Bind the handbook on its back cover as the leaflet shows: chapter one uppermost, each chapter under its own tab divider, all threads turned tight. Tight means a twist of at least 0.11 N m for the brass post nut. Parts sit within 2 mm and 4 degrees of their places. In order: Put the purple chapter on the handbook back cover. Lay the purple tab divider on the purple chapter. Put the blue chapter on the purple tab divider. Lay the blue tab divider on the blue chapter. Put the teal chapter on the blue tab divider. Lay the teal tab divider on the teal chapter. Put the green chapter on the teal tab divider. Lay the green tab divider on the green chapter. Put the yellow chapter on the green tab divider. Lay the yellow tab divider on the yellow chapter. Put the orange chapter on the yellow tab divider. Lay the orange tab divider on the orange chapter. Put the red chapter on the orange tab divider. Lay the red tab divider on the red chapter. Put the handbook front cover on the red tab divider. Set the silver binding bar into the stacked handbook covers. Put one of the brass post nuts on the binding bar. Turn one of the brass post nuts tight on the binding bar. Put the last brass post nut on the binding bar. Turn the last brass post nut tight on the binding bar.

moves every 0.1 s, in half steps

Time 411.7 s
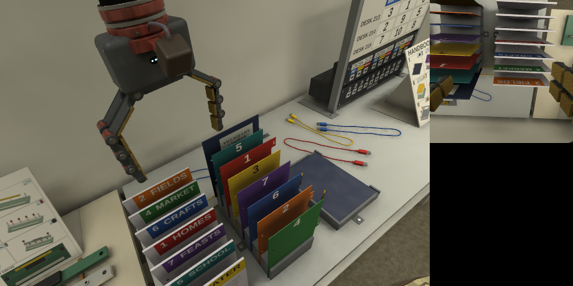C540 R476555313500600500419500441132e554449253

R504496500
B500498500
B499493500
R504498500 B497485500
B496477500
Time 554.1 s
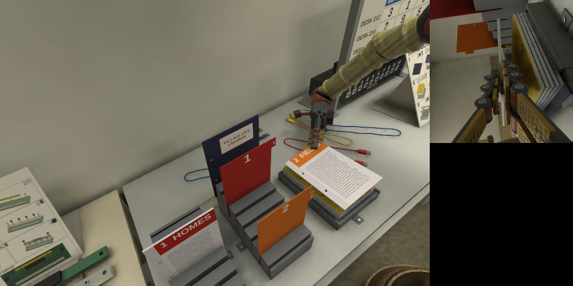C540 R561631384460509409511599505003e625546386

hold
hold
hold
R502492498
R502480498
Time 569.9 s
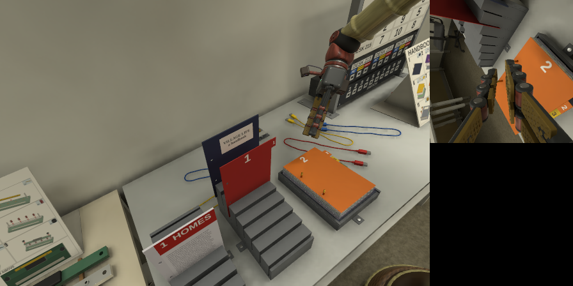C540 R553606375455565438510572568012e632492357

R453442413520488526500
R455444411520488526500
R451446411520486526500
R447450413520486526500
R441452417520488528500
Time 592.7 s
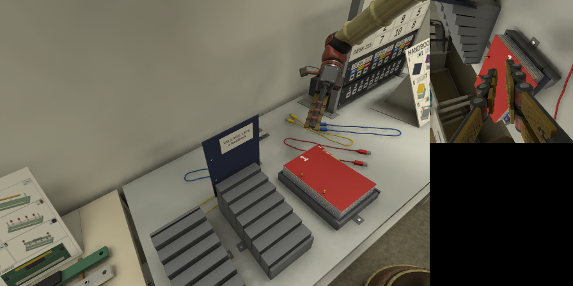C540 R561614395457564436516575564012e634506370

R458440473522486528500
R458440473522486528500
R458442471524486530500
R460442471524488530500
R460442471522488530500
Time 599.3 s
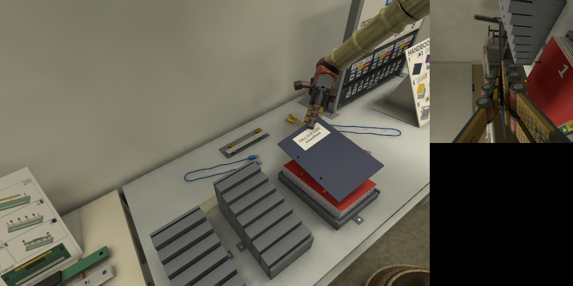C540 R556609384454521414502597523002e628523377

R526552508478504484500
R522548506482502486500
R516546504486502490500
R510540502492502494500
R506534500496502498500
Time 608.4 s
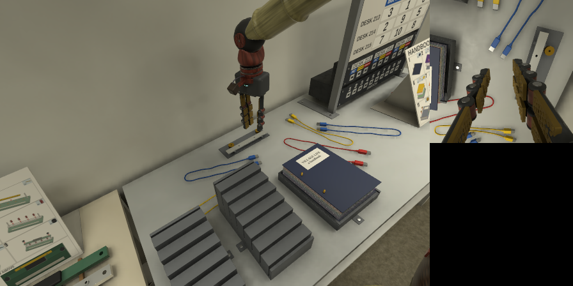C540 R514613402500600499429501570034e579498333

R487558582502528502500
R489554572502524502500
R491546560504520502500
R493540546504516500500
R494532534502514502500
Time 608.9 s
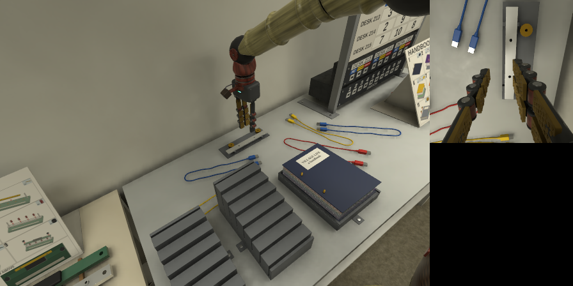C540 R511627419501600499444501583034e574515346

R496528524502510502500
R500516514
R502504504
hold
hold
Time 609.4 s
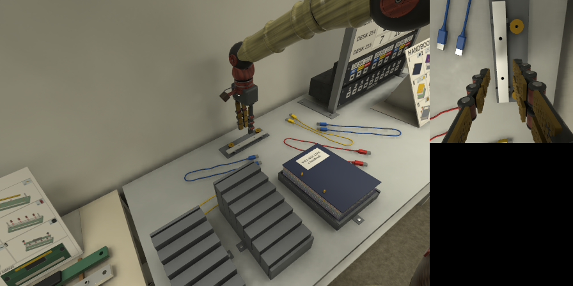C540 R510632422500600500448500585034e573520348

hold
R500522498
R498544498
R498554496498498500500
R498542498
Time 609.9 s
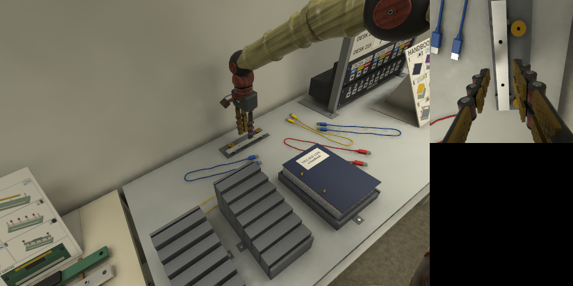C540 R509639422500600499448501585034e571525349

R502530498
R504524498
R504518498
R502516498
R502508500
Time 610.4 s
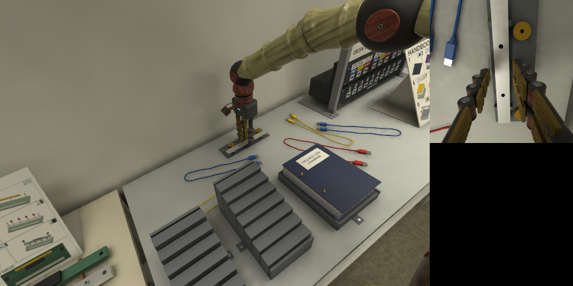C540 R509647422500600499447501585034e570529350

R502500500
hold
R504496498500500500466
R504496498
hold
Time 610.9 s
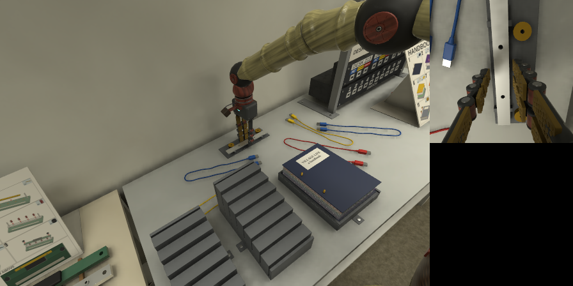C540 R509647422500600499447501585034e570530351

hold
hold
hold
hold
hold
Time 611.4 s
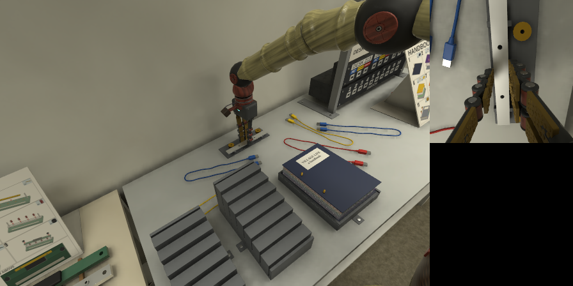C540 R509647422500600499447501585021e570530350

hold
hold
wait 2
R502478498
R504458496500498502500
R516442484500490502500
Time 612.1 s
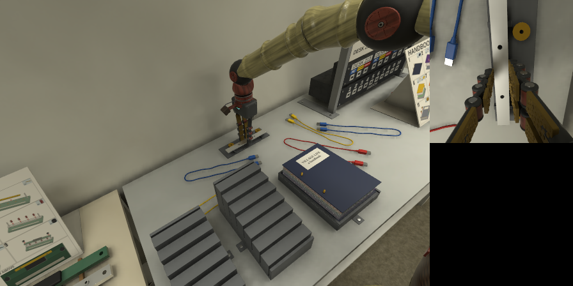C540 R509644422500600499447500585021e571527350

R531444464500478500500
R547450441500462500500
R557456425500450500500
R565462417498444498500e535434453
R567466415498444498500e537440453
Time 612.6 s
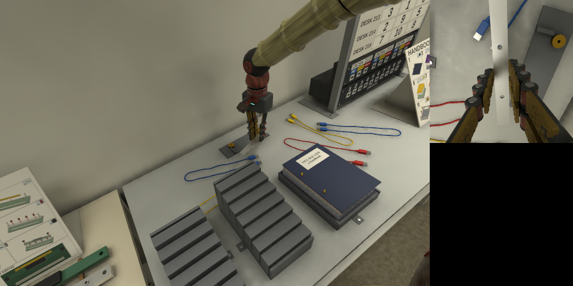C540 R518633409499600500425499566021e579506339

R567472415498444498500e537444451
R567472415498442498500e537446451
R569476415498440498500
R569478415498440498500
R569480415498440498500
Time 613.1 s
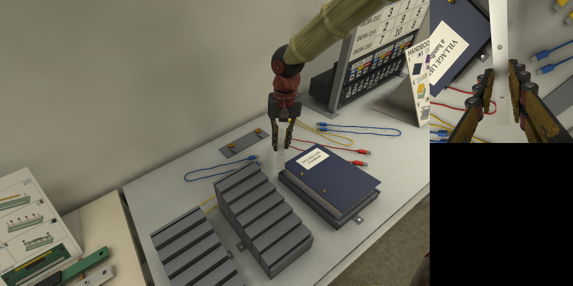C540 R537626386499600500401499516021e591490324

R569482415498440498500
R567484415498442498500
R563488417500444498500
R555490425500450500500
R543494435498456500500
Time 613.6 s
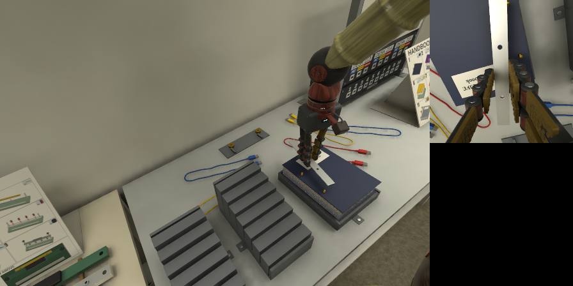C540 R552623365499600501406500467021e603479309

R529500446498464498500
R515504454498474498500
R502506466498484498500
R492508480
R492506488
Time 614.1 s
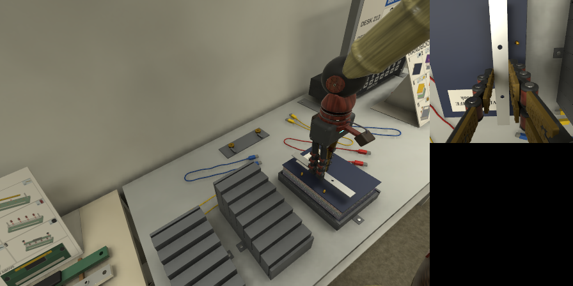C540 R555625355500600500414500448021e604478305

R494504494
R500498496500500502500
hold
hold
R502496500
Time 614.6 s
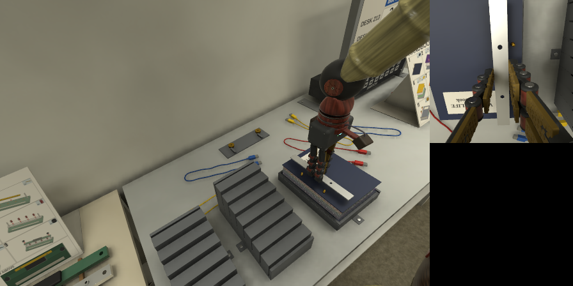C540 R554626354500600500414500448021e604478305

hold
hold
R492500494
R484502488
R480504486
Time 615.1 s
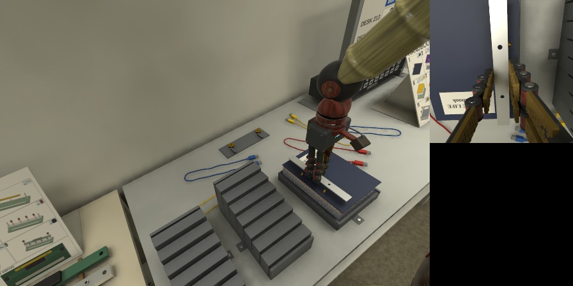C540 R552626353500600500414500448021e602479305

R484502490502500502500
R492504494
R500508498
R502512500
R502514500
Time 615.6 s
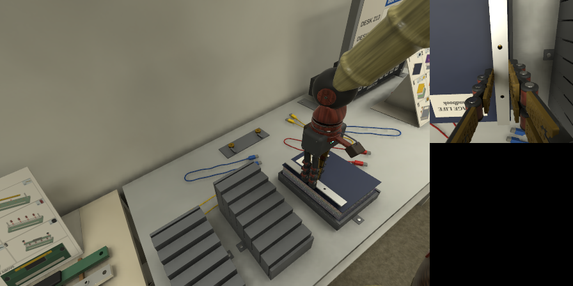C540 R550629351500600500414500448021e600480305

R502514500
R502512500
R502506500
hold
hold
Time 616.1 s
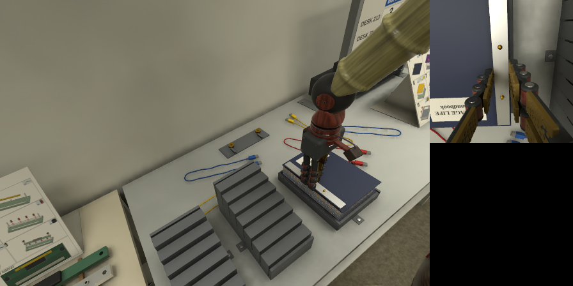C540 R550631351500600500414500448021e599481306

hold
R502500500
R504500498
hold
R504502498500502500500
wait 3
R506500498
R506500496
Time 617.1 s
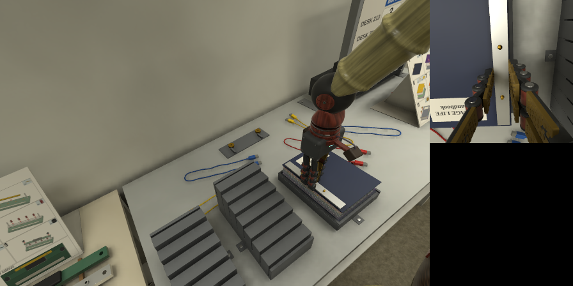C540 R550631351500600500414500449021e599481306

hold
R506502496
hold
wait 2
R504500498500500500519
hold
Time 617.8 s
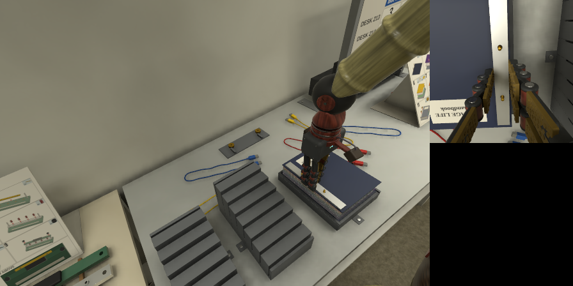C540 R550632351500600500414500449021e599481306

hold
hold
R504498498
hold
hold
